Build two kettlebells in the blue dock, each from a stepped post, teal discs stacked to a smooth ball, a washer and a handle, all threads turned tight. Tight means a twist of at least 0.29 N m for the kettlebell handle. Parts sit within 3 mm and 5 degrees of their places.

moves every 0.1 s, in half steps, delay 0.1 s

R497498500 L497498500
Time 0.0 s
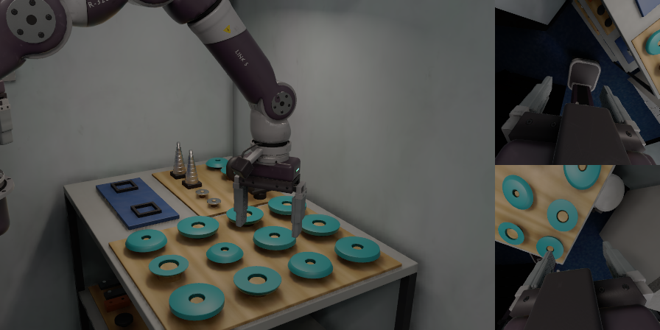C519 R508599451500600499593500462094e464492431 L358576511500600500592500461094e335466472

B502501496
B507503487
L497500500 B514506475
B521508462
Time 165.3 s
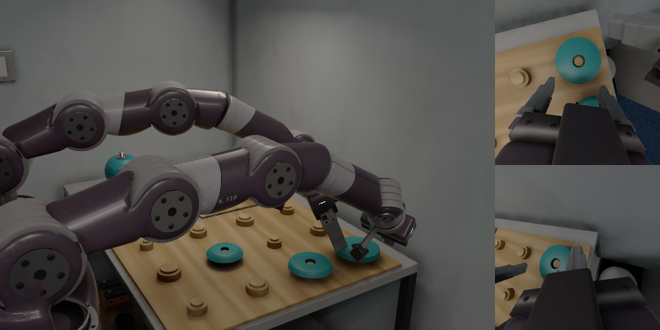C519 R577625491532569565580517443000e504559418 L549627498540591504508500400084e463550479

L499498498
hold
hold
hold
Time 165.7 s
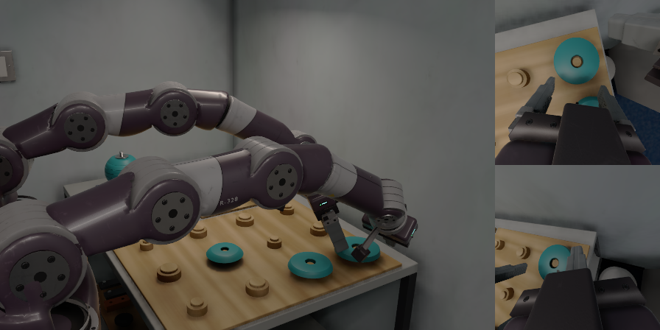C519 R577625491532569565580517443000e504559418 L549627498540591503508500400084e463550479

hold
hold
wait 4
R493512504 L501510504
R489526509 L504524507
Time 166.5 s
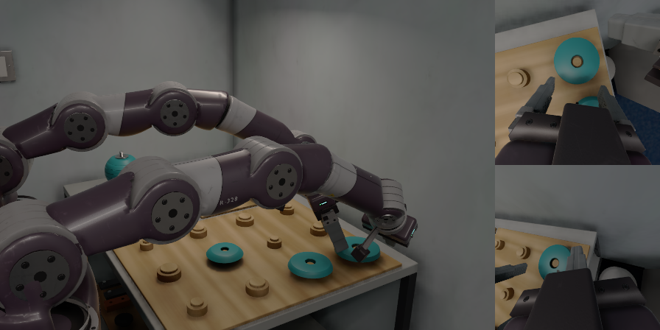C519 R577626491532569565580517443000e504560419 L549628498540591503508500400084e463551479

R490536512 L504534509
R492536508 L500536506
R493532502 L498534501
R494526500 L498526499501498498500
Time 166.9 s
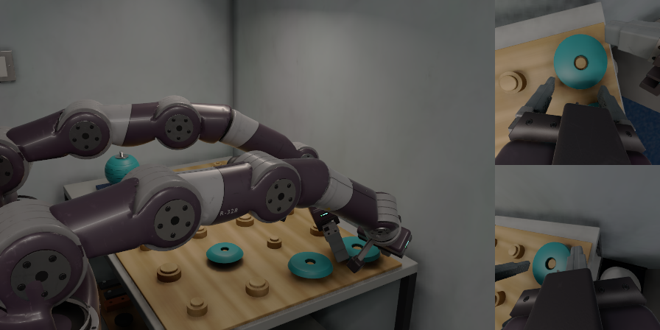C519 R576633493532569565580517443000e504565420 L550635499540592503508500400084e464557480

R491516502 L505514497
R488502505 L512502495
R486498504500498500500 L512498495
R484494506 L512494493
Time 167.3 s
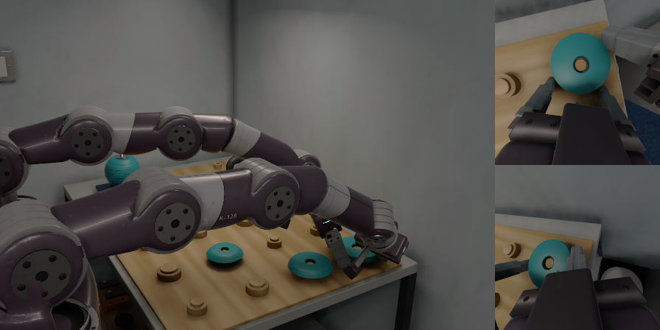C519 R575636494532569565581517443000e503568420 L552638499540592504510500400085e465563479

R485480508 L508478492
R480460511 L502456494
R459436522502496501500 L477430502499502496500
R433422533503492503500 L449416511499498498500
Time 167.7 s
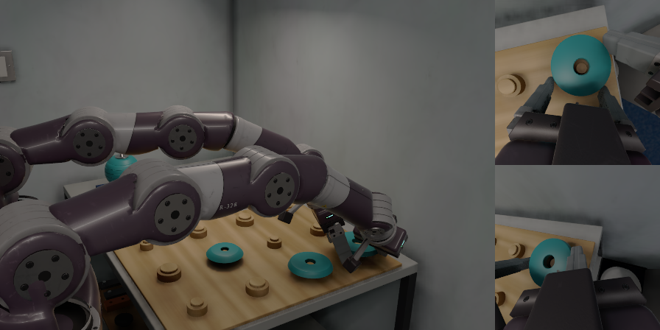C519 R573630495532569565581516443000e502559421 L551632501539592505512500401086e464555480

R411422544503488503500 L428418521499496498500
R399434551501488502500 L416430526501496498500
R394446553501486502500 L411442529501494498500
R391452555503486503500 L408448530501494498500
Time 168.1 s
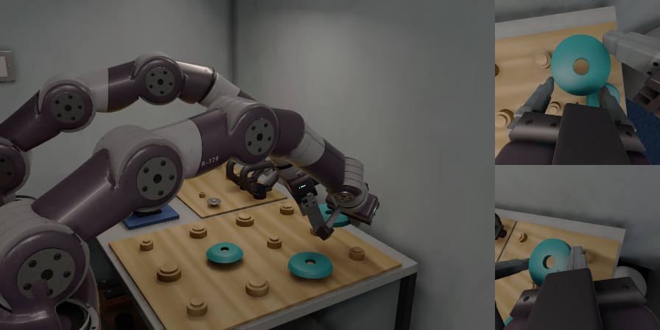C519 R557617502529569567584515448000e495545424 L535619507539592508518500402086e456536481

R389456556503486505500 L406454532501494498500
R387460556501486504500 L406456532501494498500
R387464556501484502500 L405460534500494500500
R387466556503484503500 L405464534500494500500
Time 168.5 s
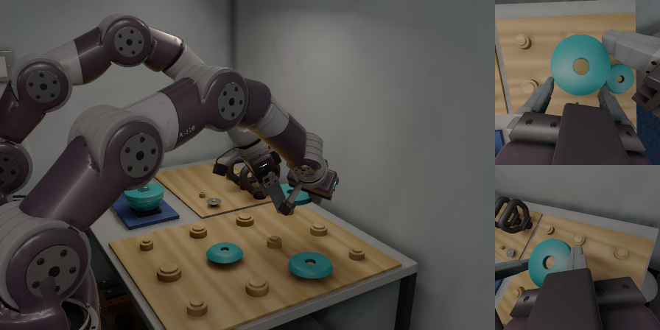C519 R536609513523569569588515455000e484534428 L514611515539591511527500404086e442519483

R387468556503484505500 L405468534501494498500
R385470555503486505500 L405470534501494498500
R383472555503486505500 L405470536500494500500
R383474555501484504500 L405472534500494500500
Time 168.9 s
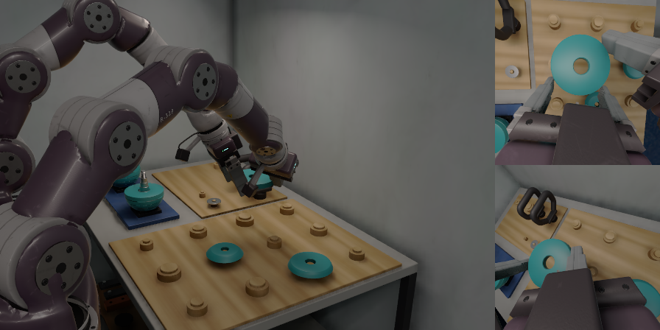C519 R514603524517569571592515463000e474528432 L492605524538591514535500406086e427509485

R383478555501484504500 L405478534502494499500
R383480555503484505500 L405480536502494499500
R381482554503484505500 L405482536500494500500
R382482552503486503500 L405484534500494500500
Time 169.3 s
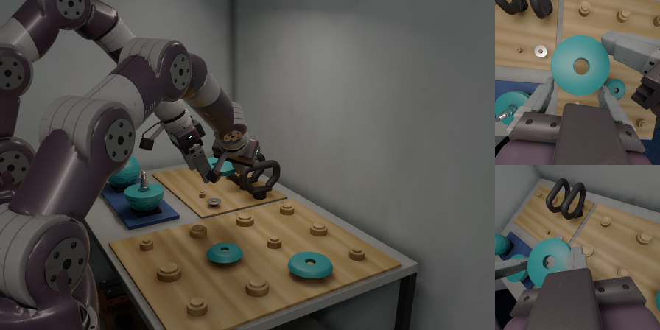C519 R489600536509569572595515473000e462526438 L467601534536592518544500410086e411503484

R382486552501486502500 L405490534502494501500
R384490553501486504500 L405494534502494501500
R381496554503484505500 L405498536501494498500
R382500552503484505500 L405504536501492498500
